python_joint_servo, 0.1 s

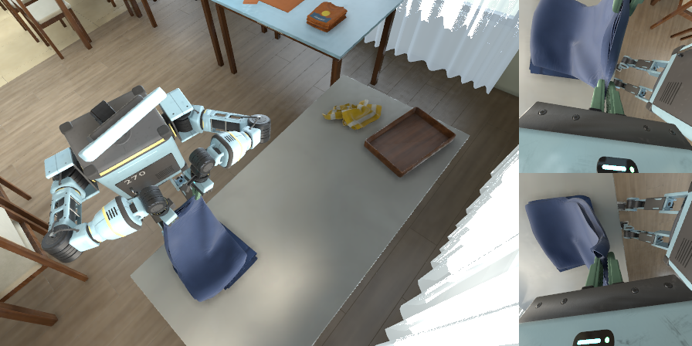R joints 122 15 -88 101 -67 94 165, 375 -6 311, -14 0 -99, -97 -21 14, 10. L joints 101 47 -63 127 -73 89 5, 350 123 315, -6 -38 -92, -97 -20 15, 6. Torso joints 471. Base. Camera 1052 105 1404, -49 21 -84, 55 83 -11
right.servo_j([2.133, 0.263, -1.534, 1.766, -1.172, 1.633, 2.880])
right.gripper.move(0.010)
left.servo_j([1.762, 0.824, -1.097, 2.211, -1.275, 1.555, 0.079])
left.gripper.move(0.006)
torso.move(0.471)
base.move(0.000, 0.000, 0.000)

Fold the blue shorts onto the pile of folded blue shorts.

right.servo_j([2.158, 0.261, -1.510, 1.736, -1.140, 1.661, 2.872])
right.gripper.move(0.007)
left.servo_j([1.801, 0.803, -1.076, 2.173, -1.229, 1.591, 0.078])
left.gripper.move(0.004)
